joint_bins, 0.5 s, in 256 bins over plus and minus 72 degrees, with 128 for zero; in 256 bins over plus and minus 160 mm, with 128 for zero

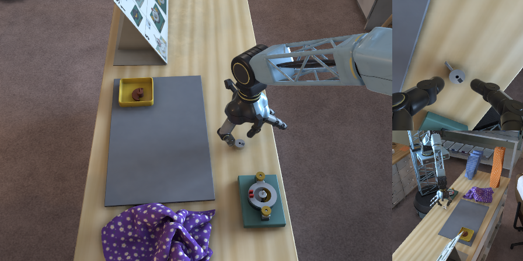R joints 3 50 -11 80 11 51 102, 836 -135 51, -1 0 -100, -48 -87 0, 42, tips 0 -34 176, 30 122 159, 0 31 178, -30 125 157. Torso joints 481. Camera 583 498 952, 33 -51 -80, -83 -56 2

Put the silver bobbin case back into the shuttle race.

128 130 128 128 129 125 128 70 128 128 128 128 128 128 128 128 128 128 128 128 128
